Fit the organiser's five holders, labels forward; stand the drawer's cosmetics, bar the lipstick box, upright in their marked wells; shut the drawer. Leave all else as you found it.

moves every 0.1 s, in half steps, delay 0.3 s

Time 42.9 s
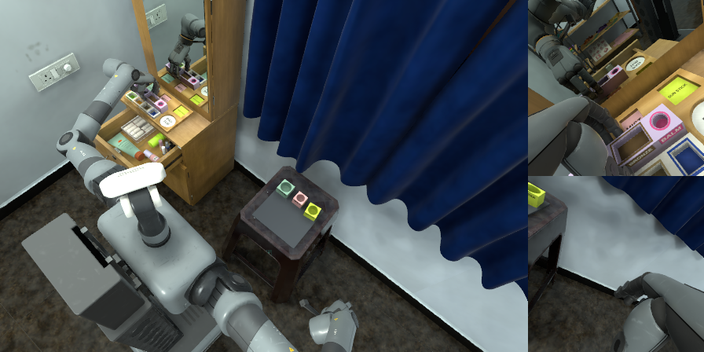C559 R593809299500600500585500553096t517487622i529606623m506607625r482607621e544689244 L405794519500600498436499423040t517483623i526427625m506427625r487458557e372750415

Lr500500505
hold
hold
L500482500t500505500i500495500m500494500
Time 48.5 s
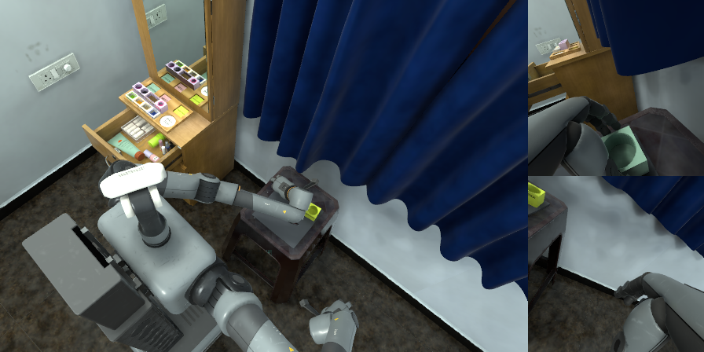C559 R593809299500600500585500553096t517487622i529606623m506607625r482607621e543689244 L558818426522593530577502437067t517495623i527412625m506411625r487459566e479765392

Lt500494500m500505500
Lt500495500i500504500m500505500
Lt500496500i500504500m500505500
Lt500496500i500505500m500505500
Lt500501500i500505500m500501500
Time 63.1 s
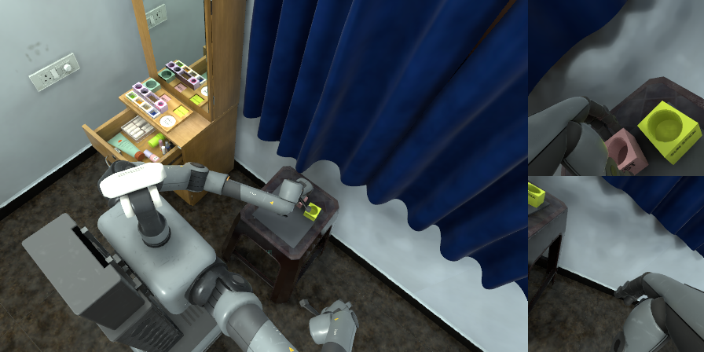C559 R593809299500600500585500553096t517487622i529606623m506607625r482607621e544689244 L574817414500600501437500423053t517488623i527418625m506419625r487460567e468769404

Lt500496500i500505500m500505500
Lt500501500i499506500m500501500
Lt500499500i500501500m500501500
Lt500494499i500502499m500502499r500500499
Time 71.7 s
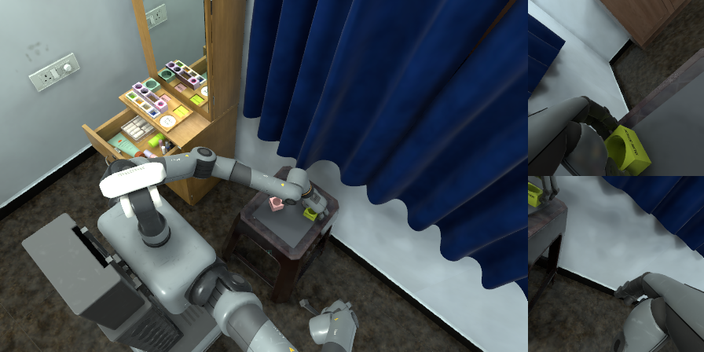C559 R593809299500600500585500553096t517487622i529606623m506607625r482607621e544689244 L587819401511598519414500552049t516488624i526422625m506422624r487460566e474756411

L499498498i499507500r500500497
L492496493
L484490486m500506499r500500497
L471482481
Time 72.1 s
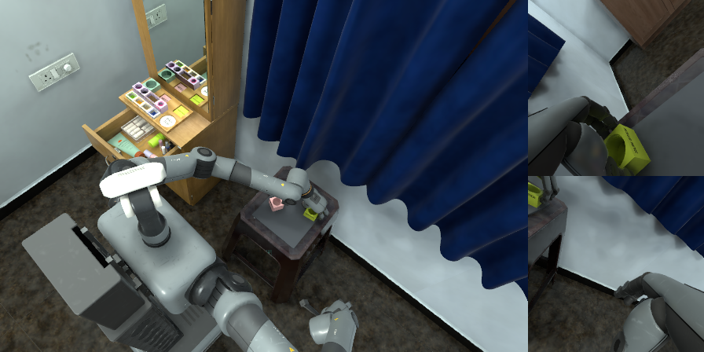C559 R593809299500600500585500553096t517487622i529606623m506607625r482607621e544689244 L587819401511598519414500552048t517486624i526422625m506422625r487460562e474756411

L456474484
L439462499r500499498e445500551
L427452514e432494560
L417454532e424490559
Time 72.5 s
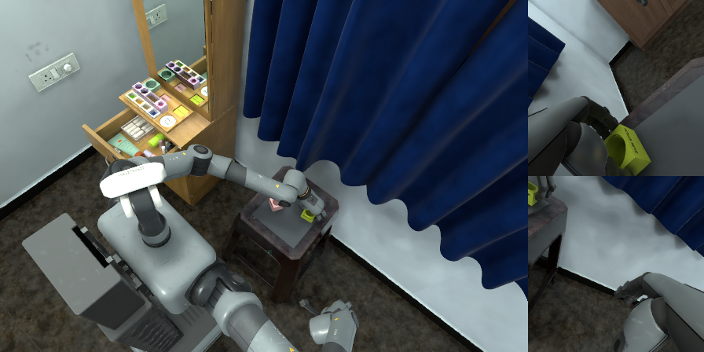C559 R593809299500600500585500553096t517487622i529606623m506607625r482607621e544689244 L582816397511598519414500552048t517486624i526422625m506422625r487459560e471757414

L417456545r500499498
L420460555501500502500
L421464561
L423468565500502500500
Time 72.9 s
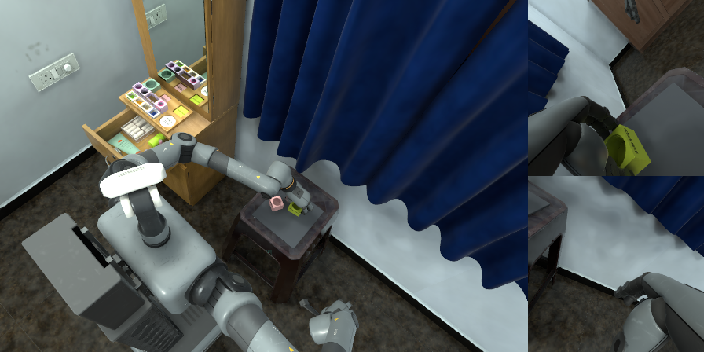C559 R593809299500600500585500553096t517487622i529606623m506607625r482607621e544689244 L564805403512598519414500551048t517486624i526422625m506422625r487458558e452756428

L424472567
L422476567500504500500
L423478569499504498500
L423480569
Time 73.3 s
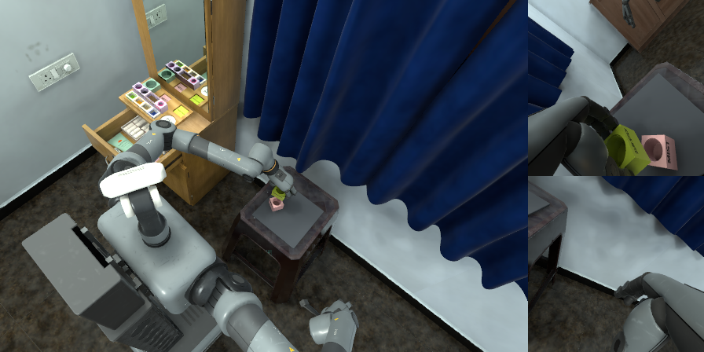C559 R593809299500600500585500553096t517487622i529606623m506607625r482607621e544689244 L547798416512597519415500552048t517486624i526422625m506422625r486458556e434751436

L423482569500502500500
L423486569500504500500e421458503
L423488571499504498500e426454499
L423488571501504497500
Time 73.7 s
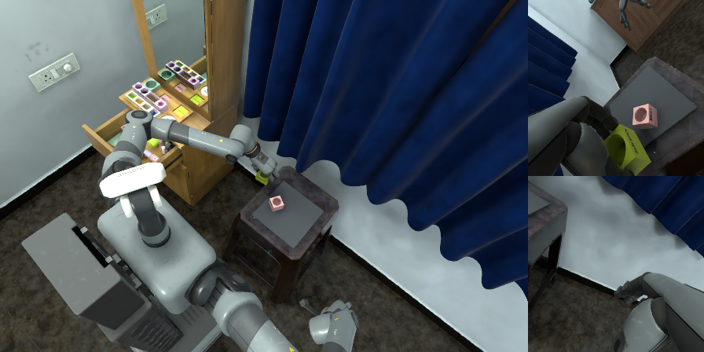C559 R593809299500600500585500553096t517487622i529606623m506607625r482607621e544689244 L529794430514597519416501554048t517486624i526422625m506422625r486458556e415744439

L423490569
L420492568500502500500
L421494570499504498500
L423494569499504498500
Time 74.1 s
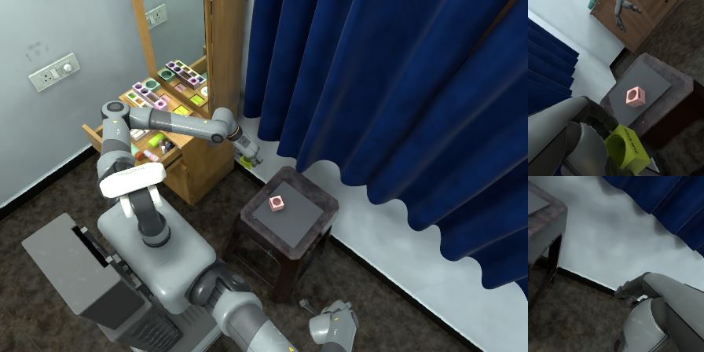C559 R593809299500600500585500553096t517487622i529606623m506607625r482607621e544689244 L512791445516597519417503556048t517486624i526422625m506422625r486458556e399735437

L422496567500504500500
L422496567500504500500
L422496567499504498500e471474485
L423496569501502497500e476476487
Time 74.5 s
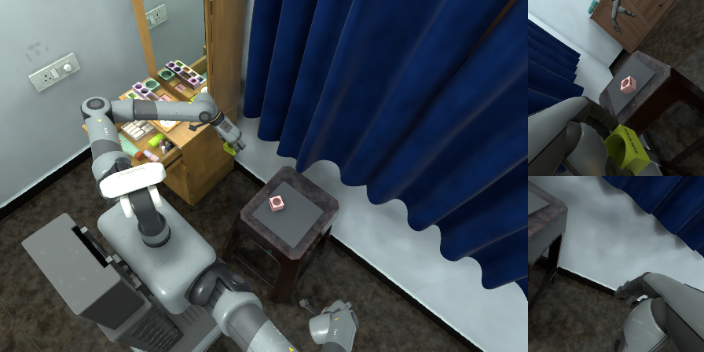C559 R593809299500600500585500553096t517487622i529606623m506607625r482607621e544689244 L495790460518597518419504558048t517486624i526422625m506422625r486458556e389729433

L423498569501502497500e481486489
L420500568499504498500e490492494
L420500568499504498500e494500496
L423500569502504499500e497506499
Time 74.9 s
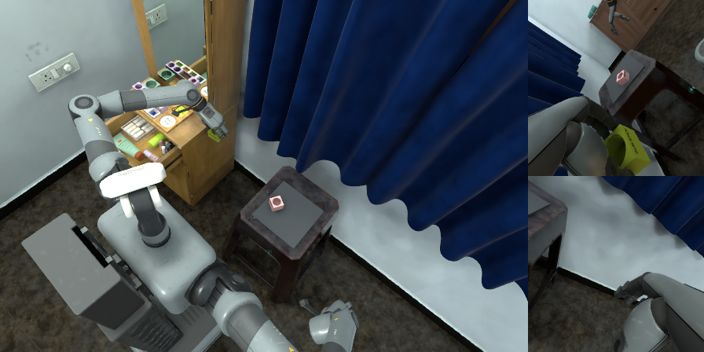C559 R593809299500600500585500553096t517487622i529606623m506607625r482607621e544689244 L477789475521596518420506560048t517486624i526422625m506422625r486458556e383724430

L423500569502504499500
L423502569499504498500
L423504569499504498500
L427506565t500489499i500506499r500499500
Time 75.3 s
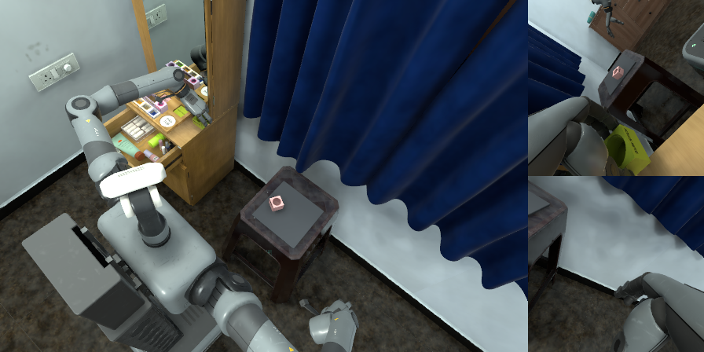C559 R593809299500600500585500553096t517487622i529606623m506607625r482607621e544689244 L460789490523596518422507563048t517486624i526422625m506422625r486458556e383725430

L433510558
L451516540
L467520523
L483514511
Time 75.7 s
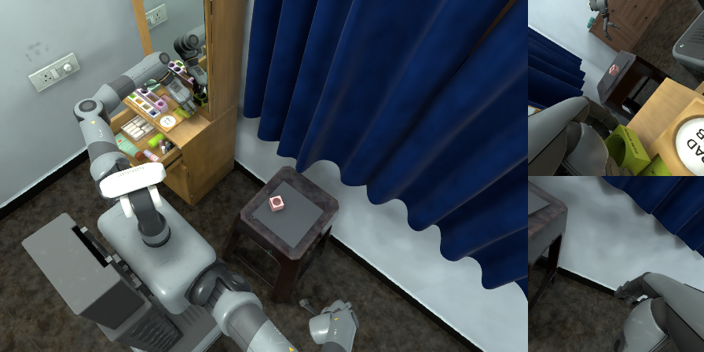C559 R593809299500600500585500553096t517487622i529606623m506607625r482607621e544689244 L445790502525596516424509564048t517486624i526422625m506422625r486457556e387730432

hold
hold
hold
L498500496501498497500
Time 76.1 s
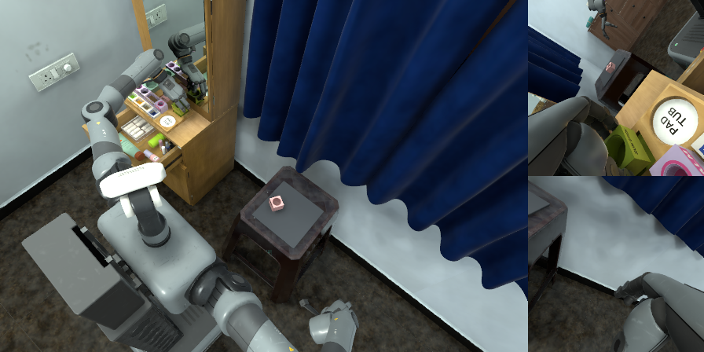C559 R593809299500600500585500553096t517487622i529606623m506607625r482607621e544689244 L439793507524596516424508564048t516486624i526423625m506422625r486457556e391733434

L496502493503496496500
L497506495503496496500
L499508498
L498508501
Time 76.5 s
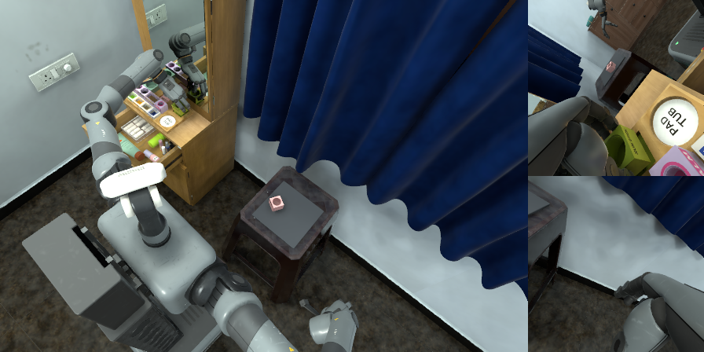C559 R593809299500600500585500553096t517487622i529606623m506607625r482607621e544689244 L439793506525595518423508563048t516486624i526423625m506422625r486457556e389733433

L496504500498500501500
L497504499499500507500
L504506500500500513500e507492505
L507510501499500516500
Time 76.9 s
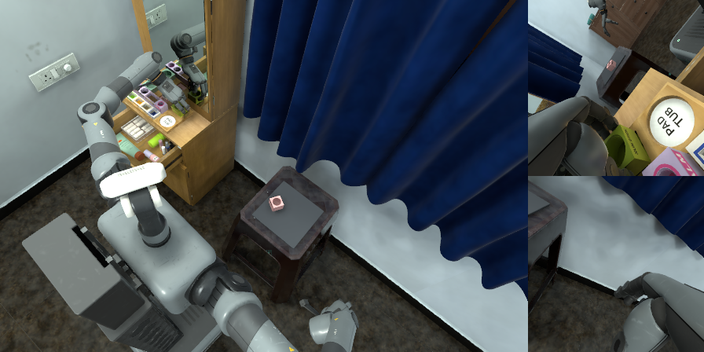C559 R593809299500600500585500553096t517487622i529606623m506607625r482607621e544689244 L438795506525595518422509562048t516486624i526423625m506422625r486457556e388733433

L507508501498500514500
L504504500498500510500
hold
hold
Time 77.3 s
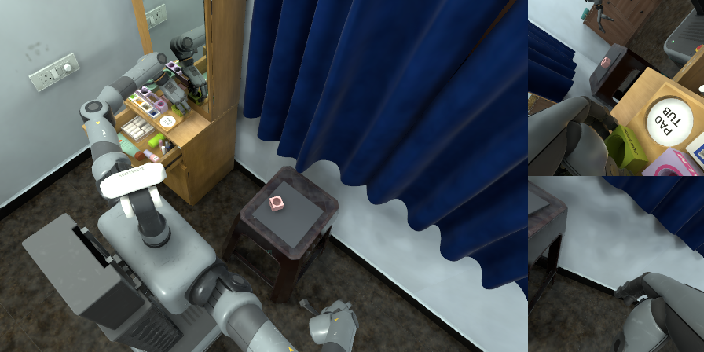C559 R593809299500600500585500553096t517487622i529606623m506607625r482607621e543689244 L439797506515597517422501562048t516486624i526422625m506422625r486457556e390732434

L500500500t501492499i500504499m500504499
Lt500497500i500501500m500501500
Lt500501500i500499500m500499500
Lt500501500i500499500
Lt500502500i500498500m500498500
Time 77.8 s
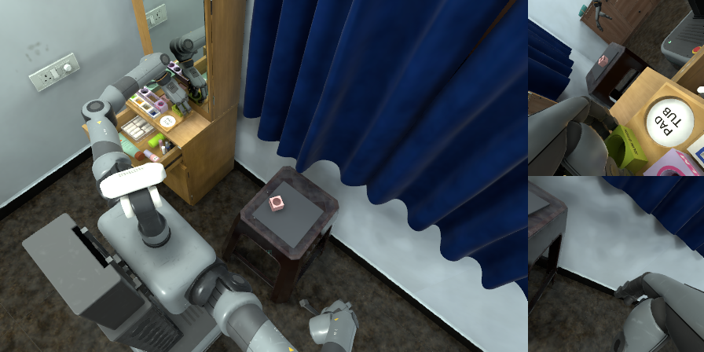C559 R593809299500600500585500553096t517487622i529606623m506607625r482607621e543689244 L439797506514598517422500562048t516486624i526422625m506422625r486457556e391732434

Lt500502500i500497500m500497500
Lt500505500i501494500m500494500r500501502
Lt501503500r500501505
Lr500501505
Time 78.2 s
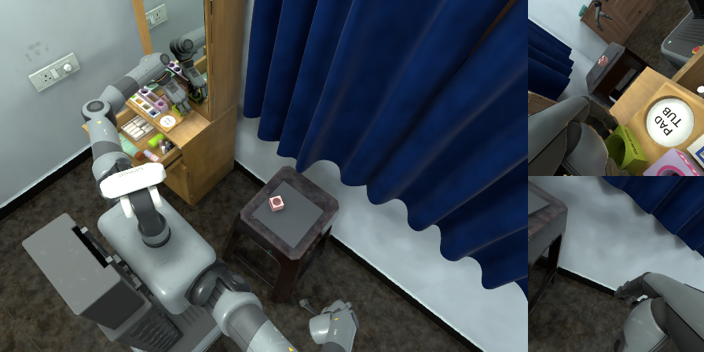C559 R593809299500600500585500553096t517487622i529606623m506607625r482607621e543689244 L439797506514598517422500562052t516489624i527420625m506420625r486457556e391732434

Lr500501505
L500496500r500501505
L499482498r500501504
L501466493500496500500r500501503
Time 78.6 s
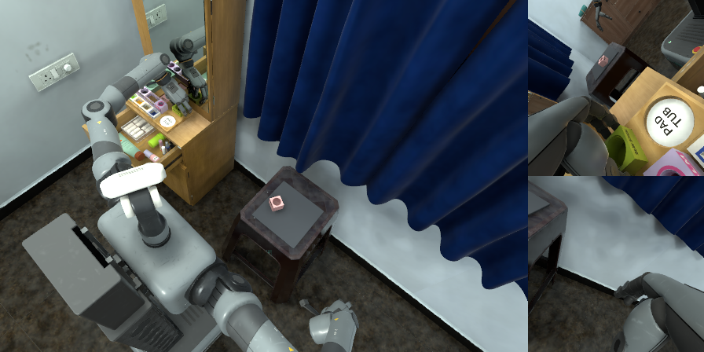C559 R593809299500600500585500553096t517487622i529606623m506607625r482607621e543689244 L439797506514598517422500562060t517492624i527415625m506415625r487458562e391732434

L506460486496486497500r500501502
L513464480493476495500
L525472470492470493500
L535482458490466494500
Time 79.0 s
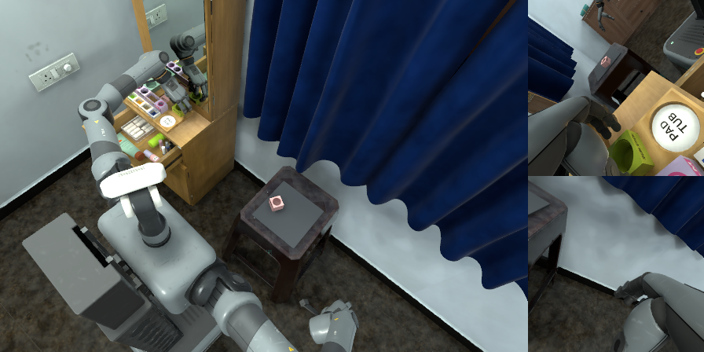C559 R593809299500600500585500553096t517487622i529606623m506607625r482607621e543689244 L440791505514598517419501558061t517492624i527415625m506415625r487460566e387729433

L544488449490464494500
L547494446489464492500e472442474
L549500445489464492500e483440479
L551504446489464492500e489450481
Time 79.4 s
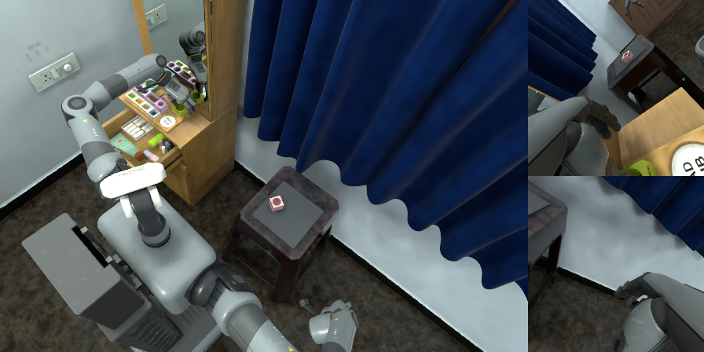C559 R593809299500600500585500553096t517487622i529606623m506607625r482607621e543689244 L447787496514598514407508536061t517492624i527415625m506415625r487460567e379720427

L553508445489466492500
L551508446490466494500
L550510448492464493500
L550512453492464493500
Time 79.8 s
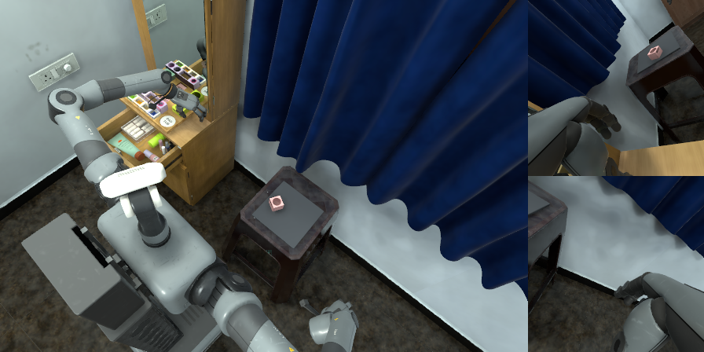C559 R593809299500600500585500553096t517487622i529606623m506607625r482607621e544689244 L459787484517598511402516509061t517492624i527415625m506415625r487460567e376709422

L539508465493474495500
L526504476496484495500
L517504485496486497500
L518504487496486497500
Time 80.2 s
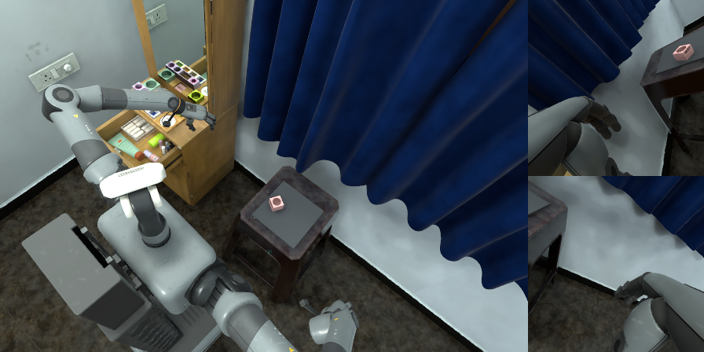C559 R593809299500600500585500553096t517487622i529606623m506607625r482607621e544689244 L468789475518598509403519486061t517492624i527415625m506415625r487460567e375704421

L516504488498486496500
L517502485498488496500
L519502484496488497500
L521504483496488495500
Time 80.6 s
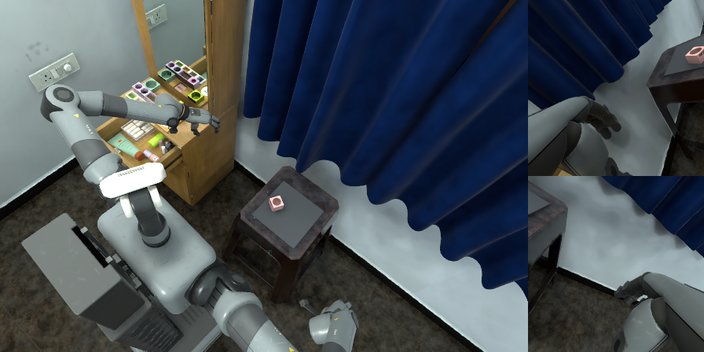C559 R593809299500600500585500553096t517487622i529606623m506607625r482607621e544689244 L473790471520598509406521474061t517492624i527415625m506415625r487460567e375705420

L520506481496488495500e492530502
L518504482498488496500e491530500
L519502484498488496500
L524504481496482495500
